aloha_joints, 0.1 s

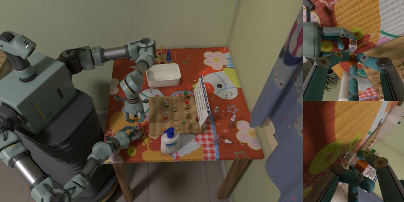R joints 69 20 -103 112 -166 28 -135, 407 169 24, 17 88 -45, 15 43 89, 29, tips 0 28 102, 19 5 151, -19 9 152. L joints 92 44 -85 123 -124 117 164, 409 183 129, 0 0 -100, -55 84 0, 15, tips 0 14 146, 14 -8 146, -14 -8 147. Torso joints 251. Base. Camera 836 -369 1102, -33 54 -77, 87 48 -3
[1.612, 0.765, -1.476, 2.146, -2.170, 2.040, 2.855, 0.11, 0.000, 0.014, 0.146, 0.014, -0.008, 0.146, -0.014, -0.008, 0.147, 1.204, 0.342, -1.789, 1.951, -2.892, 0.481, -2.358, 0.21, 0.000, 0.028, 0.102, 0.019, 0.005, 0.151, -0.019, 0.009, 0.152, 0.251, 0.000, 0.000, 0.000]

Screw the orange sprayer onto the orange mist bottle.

[1.542, 0.769, -1.499, 2.156, -2.224, 1.993, 2.887, 0.00, 0.000, 0.008, 0.144, 0.006, -0.005, 0.142, -0.005, -0.003, 0.143, 1.205, 0.339, -1.793, 1.947, -2.887, 0.483, -2.358, 0.10, 0.000, 0.028, 0.102, 0.000, 0.002, 0.144, 0.000, 0.002, 0.144, 0.251, 0.000, 0.000, 0.000]
